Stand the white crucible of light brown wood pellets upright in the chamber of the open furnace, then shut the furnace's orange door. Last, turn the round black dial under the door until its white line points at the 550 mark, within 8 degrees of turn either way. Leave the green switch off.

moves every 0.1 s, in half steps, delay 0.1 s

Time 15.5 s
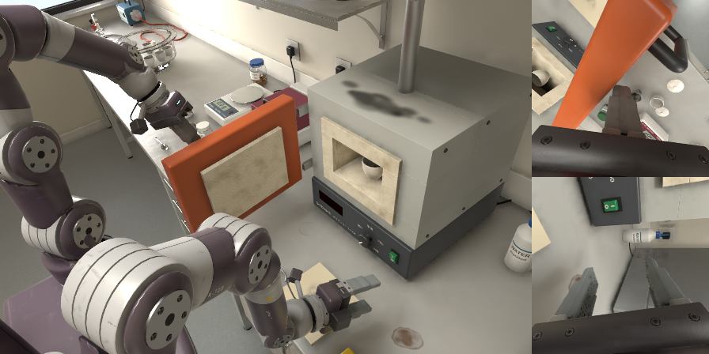C540 R538681361585530542519406528064e482596327 L455618417541591501417536543000e404529365

R501508481468488482500 L571496420490508494500
R503506482470488481500 L576496429490510494500
R501504483470488481500 L583498433490510494500
R501506483468488482500 L589498440493508496500
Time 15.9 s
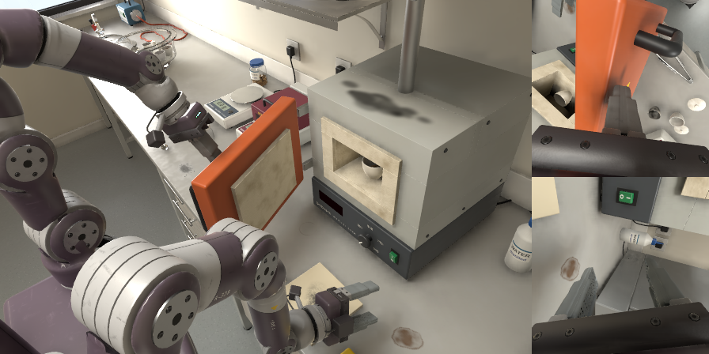C540 R538683358586528543505412547064e484599326 L469618404543590494421541545000e406529365

R502506485468488482500 L589498448493508496500
R503504487470488483500 L593498455493508496500
R503504489475490484500 L598498462495506495500
R502502491480492487500 L600498470496504495500
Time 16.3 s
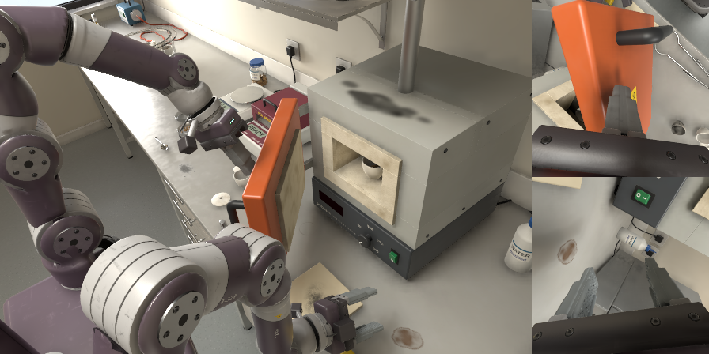C540 R538684355585527544490425565064e486601325 L487618394543589487424544547000e415530369

R500500494487494491500 L601498476496504493500
R499500496493498496500 L600498485496504493500
R499500496498500499500 L600498493496504493500
R499498498 L598498502498502492500
